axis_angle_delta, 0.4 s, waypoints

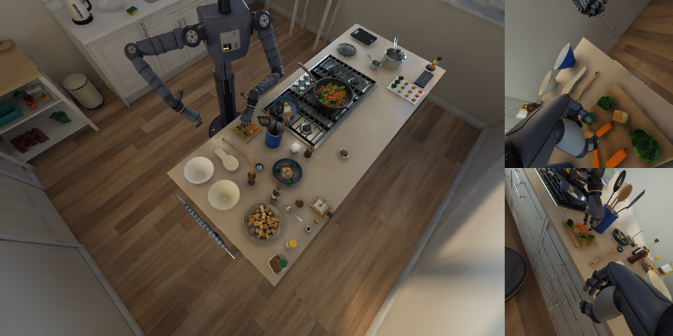R 369 -365 1029, 0 0 -100, 57 82 0, 16, tips 15 31 124, 21 62 125, 4 63 125, -13 63 122, -27 65 109. L 482 -36 979, 22 10 -97, -42 91 0, 16, tips 15 -25 124, 15 -68 126, 6 -44 74, -9 -40 66, -21 -39 60. Base. Camera 1322 -398 2210, -38 19 -91, 39 92 3

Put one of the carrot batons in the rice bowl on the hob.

right position: 0.0 0.0 0.0; rotation: 0.43 -0.67 0.61 0.1; gripper: 1.6; thumb: 0.0 0.1 0.0; index: 0.0 0.0 0.0; middle: 0.0 0.0 0.0; ring: 0.0 0.0 0.0; little: 0.0 0.0 0.0
left position: 0.1 0.0 -1.7; rotation: -0.48 0.10 -0.87 1.1; gripper: 1.0; thumb: 0.0 -0.3 0.0; index: 0.0 0.4 -0.1; middle: -0.1 0.0 0.0; ring: 0.0 0.0 -0.1; little: 0.0 0.1 0.0
base: 0.0 0.0 0.0
